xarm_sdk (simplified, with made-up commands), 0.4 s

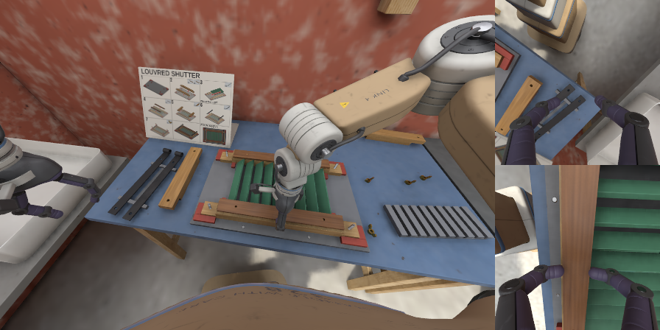R 299 -121 57, 0 0 -100, 97 -25 0, 33, tips 0 -27 131, 0 23 129. L 307 362 187, 0 0 -100, -43 90 0, 53, tips 0 35 146, 0 -35 146. Base. Camera 97 -6 529, 64 -7 -76, -10 -99 0
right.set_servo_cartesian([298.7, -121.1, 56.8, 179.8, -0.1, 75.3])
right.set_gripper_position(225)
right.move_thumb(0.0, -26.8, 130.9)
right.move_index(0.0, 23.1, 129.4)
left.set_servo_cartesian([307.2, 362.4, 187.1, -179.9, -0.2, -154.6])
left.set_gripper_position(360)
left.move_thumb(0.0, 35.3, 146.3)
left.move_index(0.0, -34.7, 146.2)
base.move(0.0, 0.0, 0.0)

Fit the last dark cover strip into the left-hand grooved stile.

right.set_servo_cartesian([298.9, -121.1, 51.1, 179.8, -0.1, 75.2])
right.set_gripper_position(125)
right.move_thumb(0.0, -16.7, 125.8)
right.move_index(0.0, 7.7, 121.7)
left.set_servo_cartesian([307.3, 362.3, 187.1, -179.9, -0.2, -154.6])
left.set_gripper_position(362)
left.move_thumb(0.0, 35.3, 146.4)
left.move_index(0.0, -35.7, 146.2)
base.move(0.0, 0.1, 0.0)
